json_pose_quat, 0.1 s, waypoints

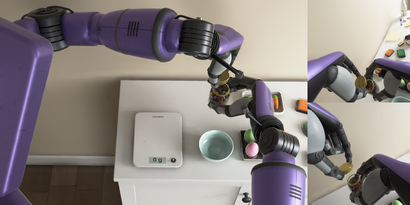R 866 -8 141, -14 80 -58, 98 17 0, 59, tips 26 38 218, 41 123 219, 10 124 219, -18 75 98, -39 73 89. L 861 8 251, 0 -1 -100, -98 -22 0, 28, tips 27 -46 218, 27 -123 219, 11 -79 109, -18 -75 98, -39 -74 89. Camera 105 -477 1405, 38 40 -83, 72 -70 -1
{"right": {"position": [0.866, -0.008, 0.141], "rotation": [0.350, -0.572, -0.682, -0.293], "gripper": 0.059, "thumb": [0.026, 0.038, 0.218], "index": [0.041, 0.123, 0.219], "middle": [0.010, 0.124, 0.219], "ring": [-0.018, 0.075, 0.098], "little": [-0.039, 0.073, 0.089]}, "left": {"position": [0.861, 0.008, 0.251], "rotation": [0.003, 0.782, -0.624, 0.002], "gripper": 0.028, "thumb": [0.027, -0.046, 0.218], "index": [0.027, -0.123, 0.219], "middle": [0.011, -0.079, 0.109], "ring": [-0.018, -0.075, 0.098], "little": [-0.039, -0.074, 0.089]}}

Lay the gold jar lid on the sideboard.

{"right": {"position": [0.865, -0.002, 0.140], "rotation": [0.350, -0.573, -0.681, -0.293], "gripper": 0.045, "thumb": [0.028, 0.066, 0.213], "index": [0.040, 0.110, 0.217], "middle": [0.010, 0.110, 0.215], "little": [-0.037, 0.072, 0.090]}, "left": {"position": [0.846, 0.043, 0.249], "rotation": [0.005, 0.777, -0.629, -0.001], "gripper": 0.013, "thumb": [0.028, -0.072, 0.211], "index": [0.030, -0.098, 0.213], "ring": [-0.018, -0.076, 0.097], "little": [-0.038, -0.074, 0.089]}}
